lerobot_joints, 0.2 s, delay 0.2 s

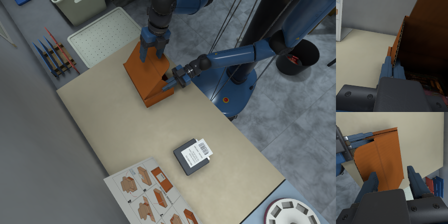R joints -28 27 100 -10 -109 -67, 575 5 1021, 34 0 -94, 94 0 34, 63. L joints -29 -5 79 -102 -31 110, 566 77 860, 99 3 -12, 3 -100 3, 6. Torso joints 710. Base. Camera 703 442 1617, -12 -31 -94, -87 48 -5
{"right_j1.pos": -27.9, "right_j2.pos": 27.2, "right_j3.pos": 100.1, "right_j4.pos": -9.8, "right_j5.pos": -109.2, "right_j6.pos": -67.1, "right_grip.pos": 67, "left_j1.pos": -28.7, "left_j2.pos": -4.9, "left_j3.pos": 79.3, "left_j4.pos": -102.5, "left_j5.pos": -30.8, "left_j6.pos": 110.3, "left_grip.pos": 7, "t1.pos": 709.8, "forward.pos": 0.0, "left.pos": 0.0, "turn_left.pos": 0.0}

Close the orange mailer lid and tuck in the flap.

{"right_j1.pos": -28.0, "right_j2.pos": 26.2, "right_j3.pos": 100.7, "right_j4.pos": -9.7, "right_j5.pos": -108.8, "right_j6.pos": -66.8, "right_grip.pos": 67, "left_j1.pos": -28.7, "left_j2.pos": -4.8, "left_j3.pos": 79.3, "left_j4.pos": -102.3, "left_j5.pos": -30.8, "left_j6.pos": 110.1, "left_grip.pos": 0, "t1.pos": 709.6, "forward.pos": 0.1, "left.pos": 0.1, "turn_left.pos": 0.0}
